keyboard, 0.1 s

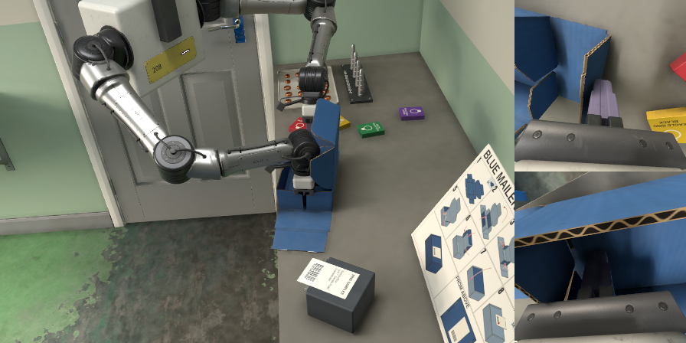R 38 939 1128, 1 100 -1, 20 1 98, 0. L 78 903 1397, -5 97 -25, 19 26 95, 0. Base. Camera 1776, -6 59 80, 99 11 0

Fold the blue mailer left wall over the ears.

L> f7 w1
